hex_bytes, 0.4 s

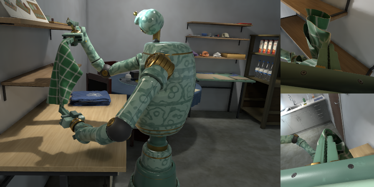R -398 54 1188, -9 26 -96, -99 4 11, 4. L -384 388 1044, -72 -31 62, -62 -12 -78, 2. Base. Camera 1397, 1 26 97, 100 -5 0

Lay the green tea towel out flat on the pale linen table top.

7AA7F87DB7978128D4FFF6FF87E8255FD959589FFC800800800
